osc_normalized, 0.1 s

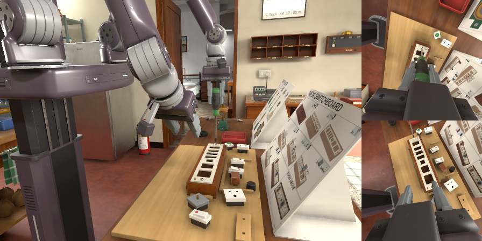R 415 -129 202, 11 65 -75, 98 -18 -1, 47. L 453 172 228, 0 1 -100, 99 14 0, 30. Base. Camera 551 -662 363, -26 93 -24, 96 26 -3

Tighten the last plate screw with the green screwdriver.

[0.000, 0.000, 0.000, 0.000, 0.000, 0.000, -0.01, 0.001, 0.003, 0.000, -0.001, 0.001, 0.037, 0.57, 0.000, 0.000, 0.000]
